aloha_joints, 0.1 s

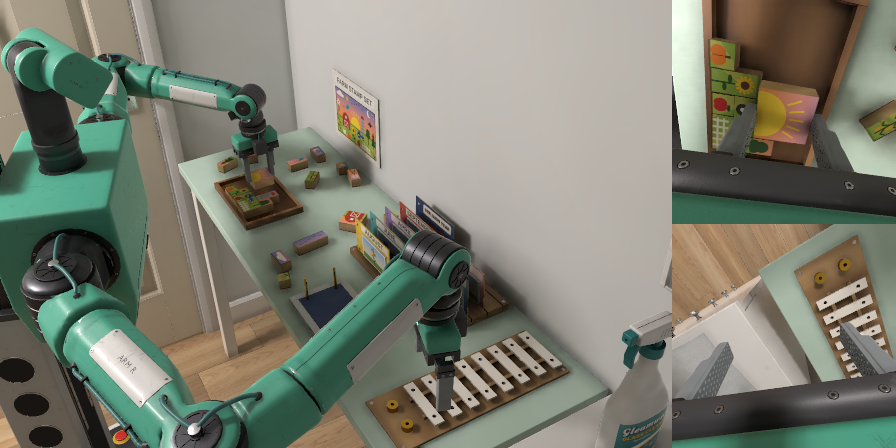R joints 91 60 -77 94 -89 103 -146, 601 -399 221, 0 0 -100, 0 100 0, 110. L joints 87 98 -96 123 85 -82 -46, 381 512 77, 1 0 -100, 95 32 1, 54. Torso joints 559. Base. Camera 393 -1112 1004, 9 82 -57, 99 -15 -6
[1.527, 1.705, -1.683, 2.140, 1.484, -1.428, -0.803, 0.49, 1.583, 1.041, -1.350, 1.635, -1.550, 1.800, -2.545, 1.00, 0.559, 0.000, 0.000, 0.000]

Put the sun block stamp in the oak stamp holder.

[1.493, 1.693, -1.707, 2.131, 1.457, -1.378, -0.794, 0.41, 1.572, 1.044, -1.354, 1.639, -1.555, 1.788, -2.545, 1.00, 0.566, 0.000, 0.000, 0.000]
